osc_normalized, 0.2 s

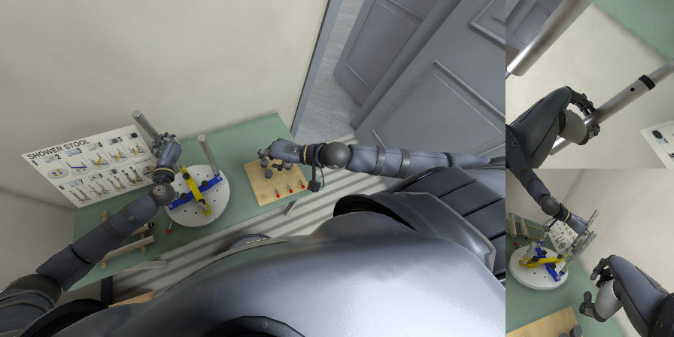R 371 -173 303, 28 30 -91, 62 67 41, 14, tips 17 26 106, 17 67 107, 6 44 74, -10 40 66, -22 39 59. L 586 170 317, 90 43 1, -43 90 1, 22, tips 16 -27 124, 23 -65 125, 6 -64 125, -10 -43 56, -22 -42 51. Base. Head -20 62. Camera 111 -22 820, 44 -16 -88, -34 -94 0

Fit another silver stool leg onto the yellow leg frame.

[0.000, 0.000, 0.000, 0.000, 0.000, 0.000, 0.70, 0.000, 0.000, 0.000, 0.000, 0.000, 0.000, 0.000, 0.000, 0.000, 0.000, 0.000, 0.000, 0.000, 0.000, 0.000, 0.000, -0.001, -0.032, 0.000, 0.000, 0.000, 0.85, 0.000, 0.000, 0.000, 0.000, 0.000, 0.000, 0.000, 0.000, 0.000, 0.000, 0.000, 0.000, 0.000, 0.000, 0.000, 0.000, 0.000, 0.000, 0.000, 0.000]
